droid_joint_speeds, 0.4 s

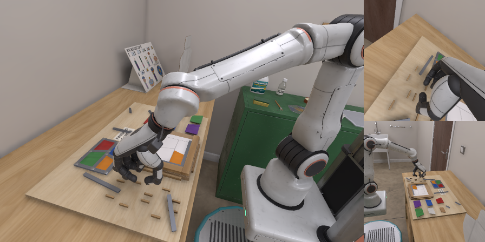R joints -26 2 113 -30 51 28, 536 213 57, -21 3 -98, 98 -7 -21, 12, tips 24 41 155, 25 88 157, 9 62 105, -14 57 94, -30 55 85. Torso joints 401. Base. Camera 391 541 484, 13 -85 -51, -97 -22 12

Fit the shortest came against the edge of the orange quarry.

[0.19, 0.00, 0.01, -0.31, 0.15, 0.61, 0.97, 0.000, 0.000, -0.003, 0.000, -0.002, 0.000, -0.002, 0.000, -0.001, 0.000, -0.003, 0.000, 0.000, 0.002, 0.002, 0.000, 0.000, 0.000, 0.000]
